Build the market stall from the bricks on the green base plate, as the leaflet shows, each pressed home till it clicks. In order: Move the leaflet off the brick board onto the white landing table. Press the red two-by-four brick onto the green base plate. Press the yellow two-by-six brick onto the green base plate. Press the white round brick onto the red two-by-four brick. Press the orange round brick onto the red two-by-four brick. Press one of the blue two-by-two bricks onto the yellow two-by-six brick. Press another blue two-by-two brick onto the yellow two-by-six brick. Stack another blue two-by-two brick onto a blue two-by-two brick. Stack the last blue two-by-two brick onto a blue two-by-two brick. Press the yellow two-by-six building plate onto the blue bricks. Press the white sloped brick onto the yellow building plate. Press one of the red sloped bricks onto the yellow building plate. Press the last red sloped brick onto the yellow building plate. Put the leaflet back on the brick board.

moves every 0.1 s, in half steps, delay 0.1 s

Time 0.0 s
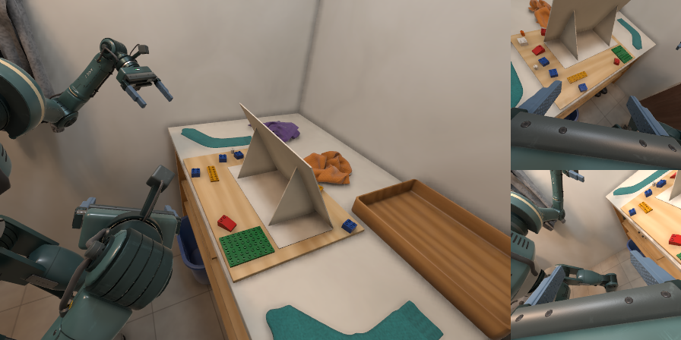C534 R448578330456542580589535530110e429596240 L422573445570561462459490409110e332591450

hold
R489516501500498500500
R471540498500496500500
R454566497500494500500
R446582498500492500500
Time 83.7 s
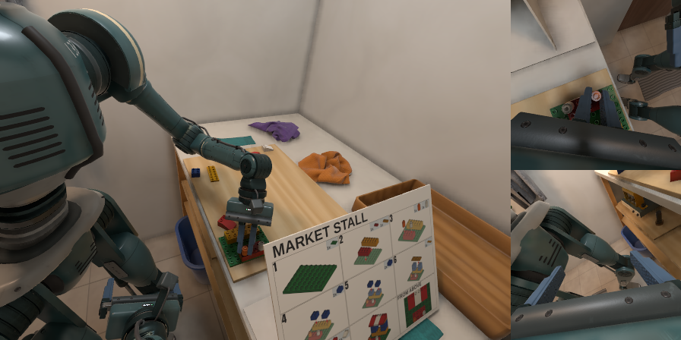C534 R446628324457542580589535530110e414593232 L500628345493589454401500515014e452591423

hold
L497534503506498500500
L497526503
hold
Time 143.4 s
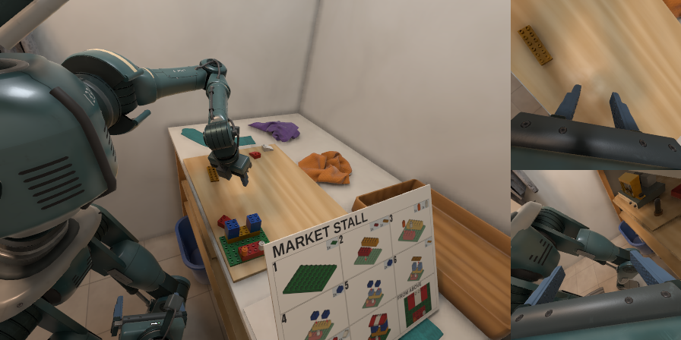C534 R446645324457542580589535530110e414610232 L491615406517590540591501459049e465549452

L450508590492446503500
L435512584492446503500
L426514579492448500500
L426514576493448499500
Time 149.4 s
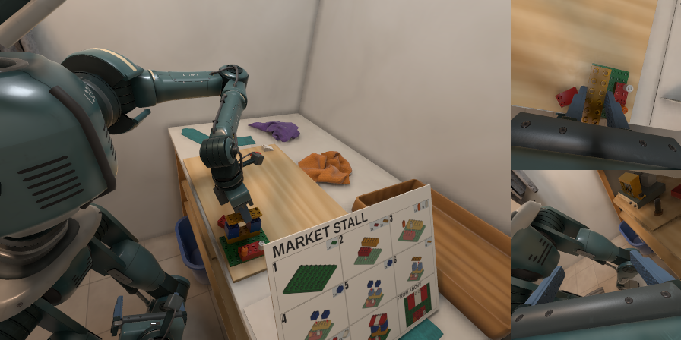C534 R446645324457542580589535530110e414610232 L499617367530594514541501409030e483547432

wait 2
L500500500
hold
L500502500500498500500
L499504499
L499504499
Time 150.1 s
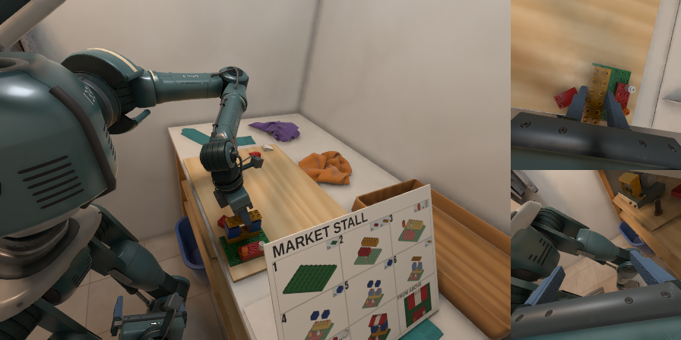C534 R446645324457542580589535530110e414610232 L499619367530594514542500409030e484549432

L501506501
hold
L497502503
L496502502
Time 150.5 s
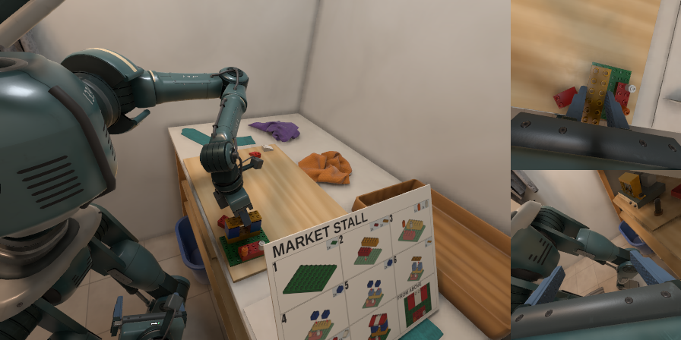C534 R446645324457542580589535530110e414610232 L499619366530595514542500409030e484549432

L497502497500500500500
L498502496
L500502500
L501506501
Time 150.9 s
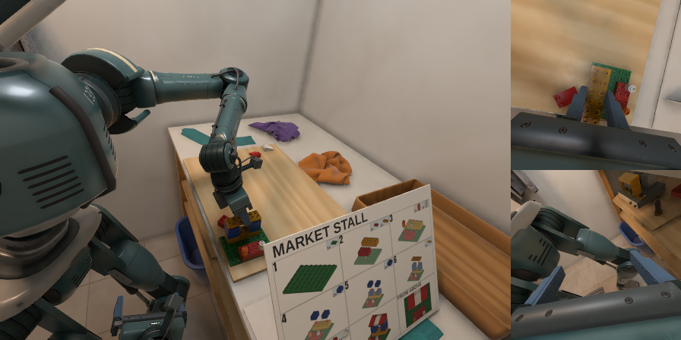C534 R446645324457542580589535530110e414610232 L499619366530594514542500409030e484549432

L500510503
L501518501499500501500
L500526500
L500530503499500504500
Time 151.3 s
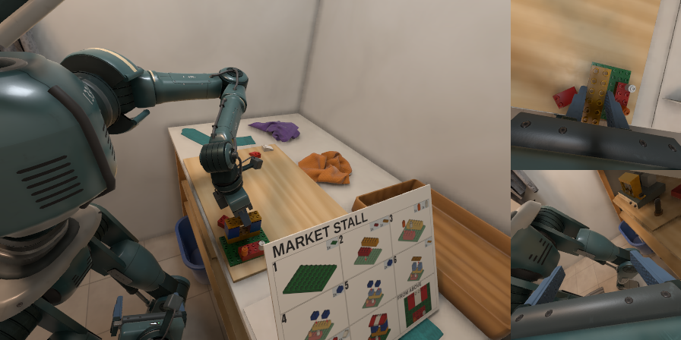C534 R446645324457542580589535530110e414610232 L499619366530594514542500409030e483550432

L500532503
L500532503
L499532501501500501500
L499532501503500500500
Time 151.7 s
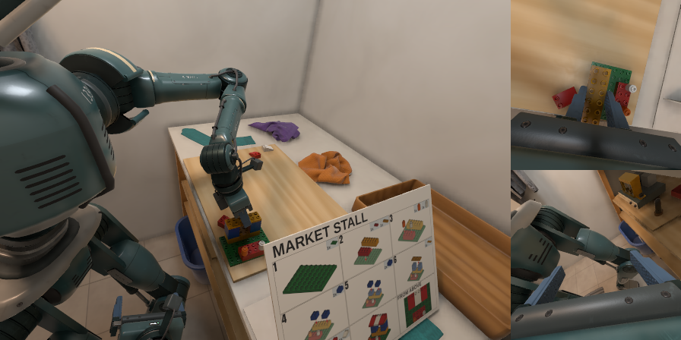C534 R446645324457542580589535530110e414610232 L499620366530595513542500409030e483550432

L499532501501500499500
hold
L499532501496500504500
hold
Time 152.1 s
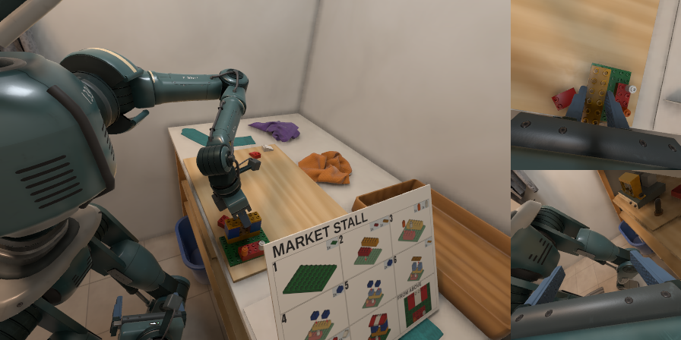C534 R446645324457542580589535530110e414610232 L499620366533593515542500409030e484550431

L499532501496500507500
L499524501499500507500
L499512501
L499506501
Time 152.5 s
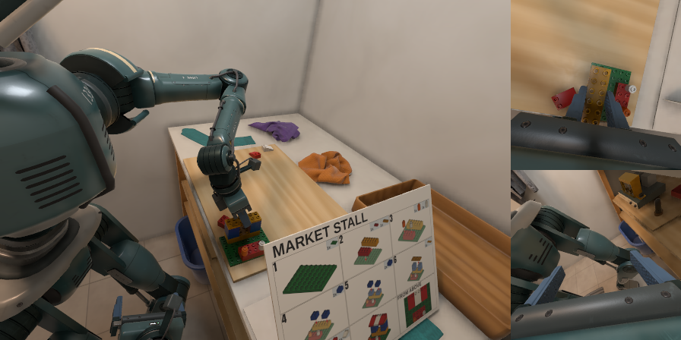C534 R446645324457542580589535530110e414610232 L499620366532594514542499409030e484550432

L499504501
hold
hold
L499504501499500504535
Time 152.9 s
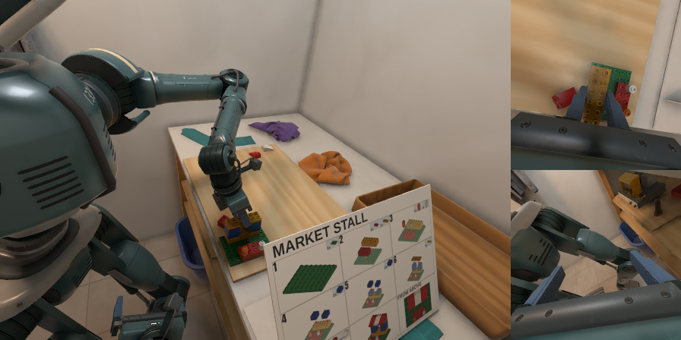C534 R446645324457542580589535530110e414610232 L499620366531594514542500409030e484550432

hold
hold
hold
hold
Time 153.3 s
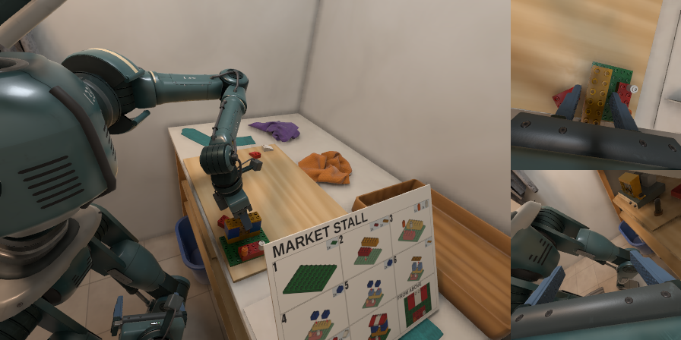C534 R446645324457542580589535530110e414610232 L499621367530595514542500409053e483550432

hold
hold
hold
L501496501
L502474507500496500500
